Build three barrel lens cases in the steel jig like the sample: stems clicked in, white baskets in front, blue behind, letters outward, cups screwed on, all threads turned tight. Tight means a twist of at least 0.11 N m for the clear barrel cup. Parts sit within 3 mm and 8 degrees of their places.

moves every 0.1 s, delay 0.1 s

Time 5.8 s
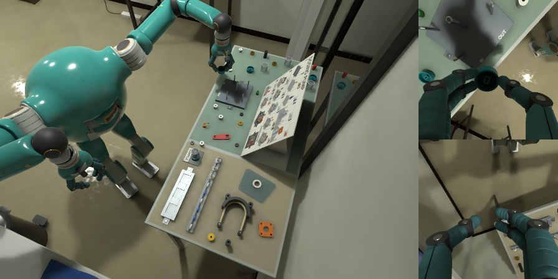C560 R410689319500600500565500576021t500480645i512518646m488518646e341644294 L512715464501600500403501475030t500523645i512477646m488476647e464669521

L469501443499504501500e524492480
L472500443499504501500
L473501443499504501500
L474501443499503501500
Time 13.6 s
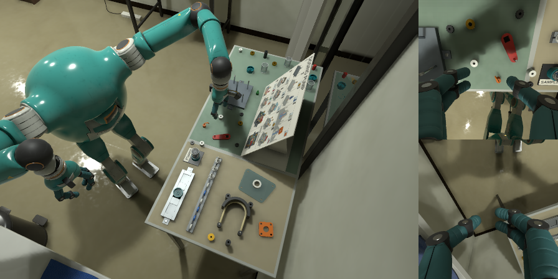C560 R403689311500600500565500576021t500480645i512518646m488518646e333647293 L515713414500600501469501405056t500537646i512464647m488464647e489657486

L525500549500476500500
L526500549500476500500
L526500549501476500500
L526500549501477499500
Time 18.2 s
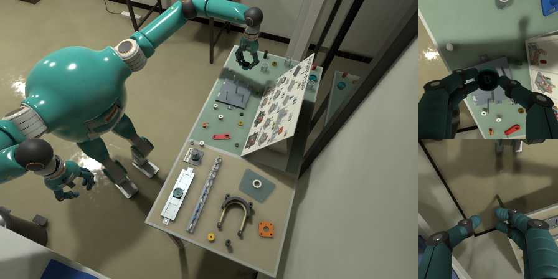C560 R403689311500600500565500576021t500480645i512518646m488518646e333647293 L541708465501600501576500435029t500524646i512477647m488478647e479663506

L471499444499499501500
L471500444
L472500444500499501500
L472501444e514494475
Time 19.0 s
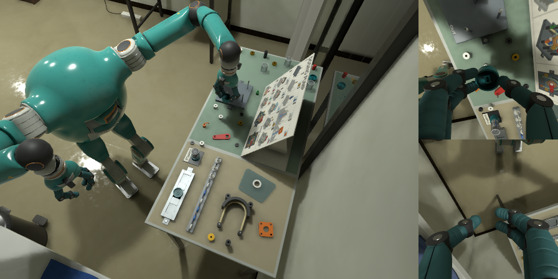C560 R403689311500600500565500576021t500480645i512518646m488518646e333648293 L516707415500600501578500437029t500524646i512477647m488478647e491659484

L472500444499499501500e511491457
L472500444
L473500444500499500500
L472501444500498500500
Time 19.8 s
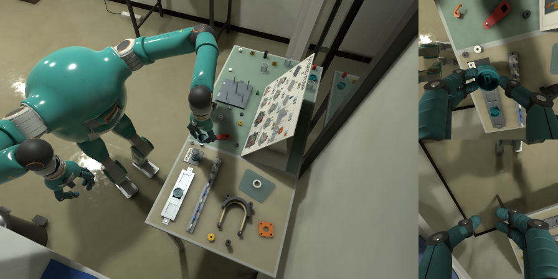C560 R403689312500600500565500576021t500480645i512518646m488518646e333647293 L492707365500600501580501440029t500524646i512477647m488478647e494654439

L473501444e482499445
L472501444500499500500
L472502444
L473506444499499500500
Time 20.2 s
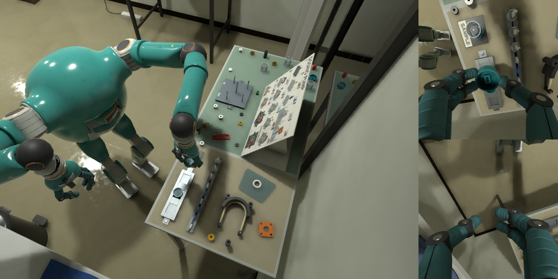C560 R403689311500600500565500576021t500480645i512518646m488518646e333647293 L481708340499600502581501441029t500524646i512477647m488478647e484655414

L473511445
L475518448
L478524454
L483529465499499499500
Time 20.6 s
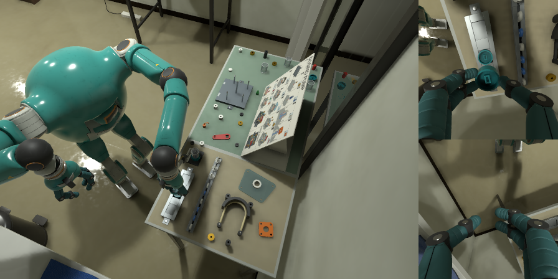C560 R403689311500600500565500576021t500480645i512518646m488518646e333647293 L470715317499600501581501442029t500524646i512477647m488478647e467663391

L488532475
L494530485
L497526492
L499519496
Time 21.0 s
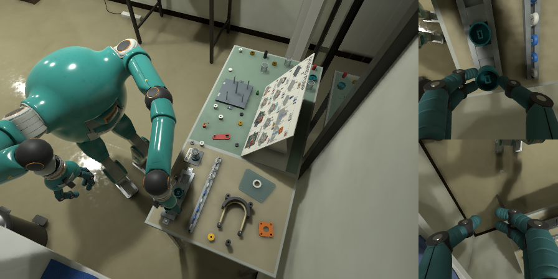C560 R403689311500600500565500576021t500480645i512518646m488518646e333647293 L466728310500600501582501442029t500524646i512477647m488478647e458672384

L500512499
L500506500
hold
hold
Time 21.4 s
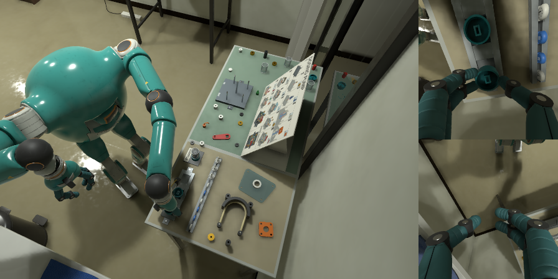C560 R403689311500600500565500576021t500480645i512518646m488518646e333647293 L466731309500600500582500442029t500524646i512477647m488478647e459674384

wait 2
L501501501500500501500
L501502502499499502500
L501503502498499503500
L501503503498499504500
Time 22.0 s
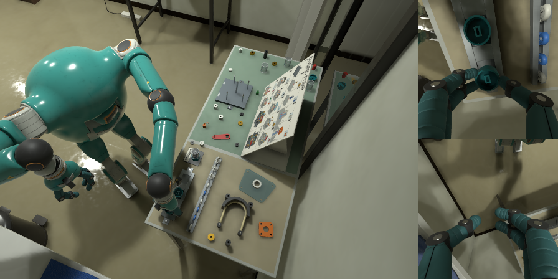C560 R403689311500600500565500576021t500480645i512518646m488518646e333648293 L466732310498600499582501443029t500524646i512477647m488478647e461674385

L500503502499499504500
L501503502499499503500
L500503502499499502500
L501502502
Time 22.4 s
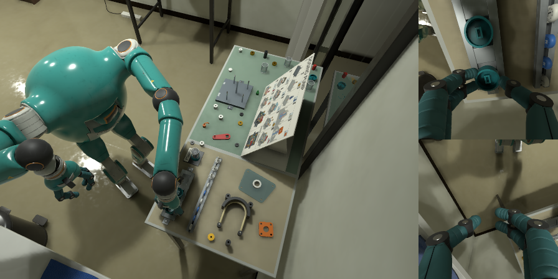C560 R403689311500600500565500576021t500480645i512518646m488518646e333648293 L466733311493600497583504444029t500524646i512477647m488478647e465674387

L501502501499500501500
L500503500
L501503500500500501500
L502502500
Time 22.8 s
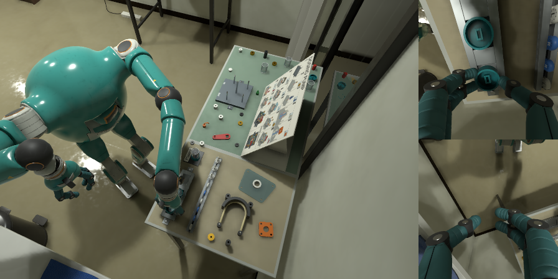C560 R403689311500600500565500576021t500480645i512518646m488518646e333648293 L467735311492600496583505444029t500524646i512477647m488478647e466675388

L502500501
L502500501500500498500
L501501500501500495500
L499502500502500494500
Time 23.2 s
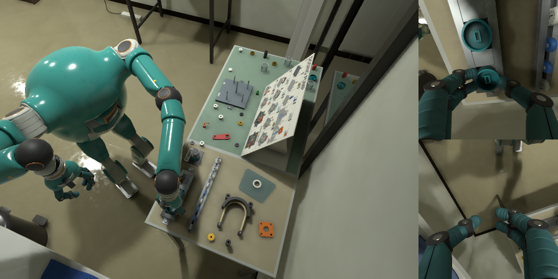C560 R403689311500600500565500576021t500480645i512518646m488518646e333647293 L467735311495600497583502444029t500523646i512477647m488478647e465675388

L498502499502500494500
L498503499502500494500
hold
hold
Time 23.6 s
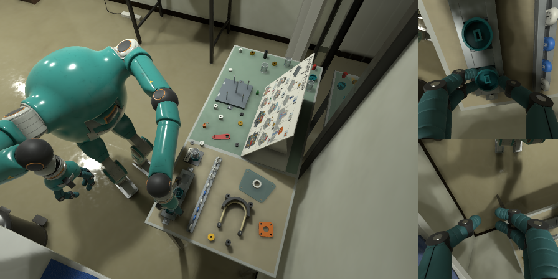C560 R403689311500600500565500576021t500480645i512518646m488518646e333647293 L467736311502600500583498444029t500524646i512477647m488478647e463674386

hold
L499500500t500493498i500506499m500506499
Lt500501500i500501500m500501500
Lt500501500i500498500m500498500
L500500500t500502500i500497500m500497500
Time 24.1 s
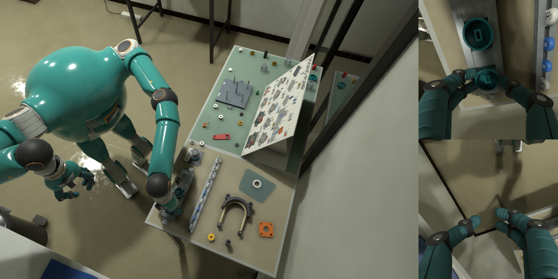C560 R403689311500600500565500576021t500480645i512518646m488518646e333647293 L467736311502600499583498444032t500525646i512476647m488477647e463674386

L500499500t500503500i500496500m500496500
L500497500t500508500i500493500m500491500
L500490500t500511500i500490500m500489500
L500482500
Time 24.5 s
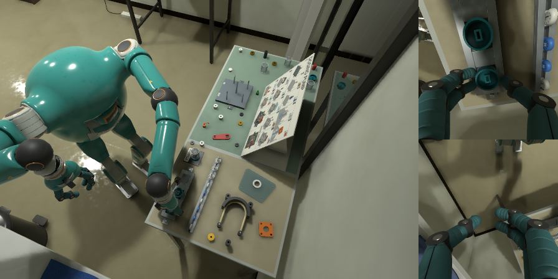C560 R403689311500600500565500576021t500480645i512518646m488518646e333648293 L467734311502600500583498444043t500531646i512471647m488471647e463673386

L500470502t500505500
L501459505
L502450513
L502447524
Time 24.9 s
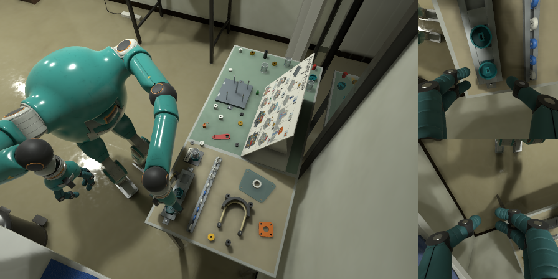C560 R403689311500600500565500576021t500480645i512518646m488518646e333648293 L467720313502600499583498444056t500537646i512464647m488464647e464664389

L502453537
L503463548501500501500
L504476557e536475552
L504488562
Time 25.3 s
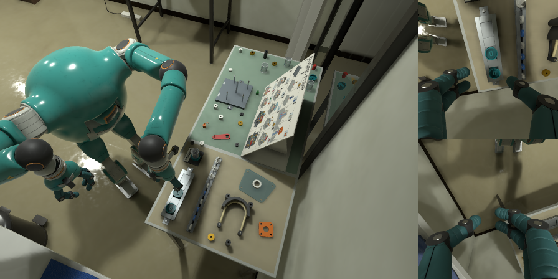C560 R403689311500600500565500576021t500480645i512518646m488518646e333647293 L467701330502600499583498444056t500537646i512464647m488464647e478651408

L503496563
L503501562501500502500
L503504555
L503506548
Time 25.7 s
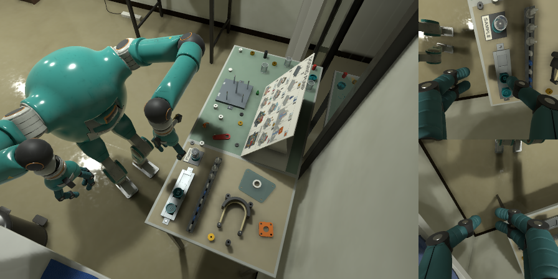C560 R403689311500600500565500576021t500480645i512518646m488518646e333647293 L469699357501600499583499444056t500537646i512464647m488464647e489648432

L502508538
L502509529
L501509518
L500508508
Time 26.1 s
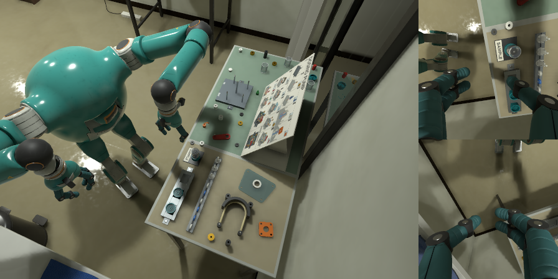C560 R403689312500600500565500576021t500480645i512518646m488518646e333647293 L469703372501600499583499444056t500537646i512464647m488464647e493650444

L500506503
hold
hold
hold
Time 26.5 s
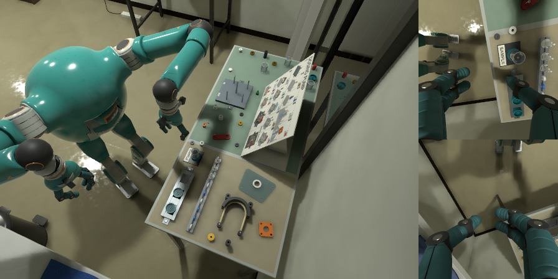C560 R403689311500600500565500576021t500480645i512518646m488518646e333647293 L469704374500600500583500444056t500537646i512464647m488464647e493650445

hold
B501501500
B503504501
B506509502
B510514503
B514519504
